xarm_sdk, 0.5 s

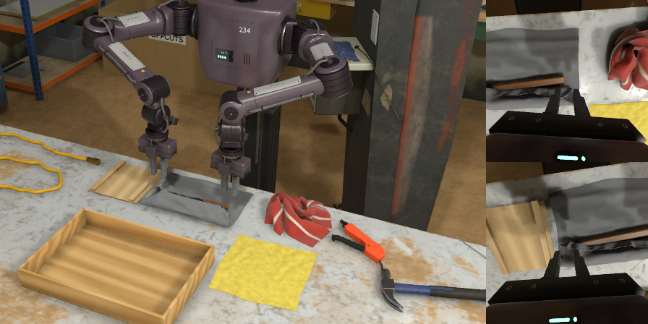R 440 -123 87, 0 0 -100, 4 100 0, 24. L 439 117 87, -1 0 -100, 15 99 0, 24. Base. Camera 1833 669 1114, -80 -29 -53, -37 93 3
right.set_servo_cartesian([440.5, -122.7, 86.9, 179.8, -0.3, 177.8])
right.set_gripper_position(188)
left.set_servo_cartesian([439.4, 116.9, 86.6, -179.8, -0.5, 171.6])
left.set_gripper_position(182)
base.move(0.0, 0.0, 0.0)

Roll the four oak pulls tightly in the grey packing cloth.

right.set_servo_cartesian([441.9, -118.3, 83.5, 179.8, 0.0, 194.1])
right.set_gripper_position(280)
left.set_servo_cartesian([442.2, 112.0, 82.5, -180.0, -0.2, 157.2])
left.set_gripper_position(244)
